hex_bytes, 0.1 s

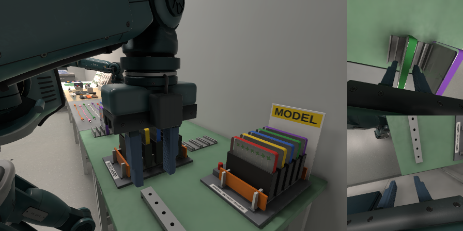R -26 144 217, 1 100 0, 83 0 55, 40. L -289 235 930, 0 100 0, -84 0 -54, 35. Base. Camera 358, 0 28 96, 100 -1 0

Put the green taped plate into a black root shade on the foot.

800800800800800800A287FF7FB824800800800BB9800800800
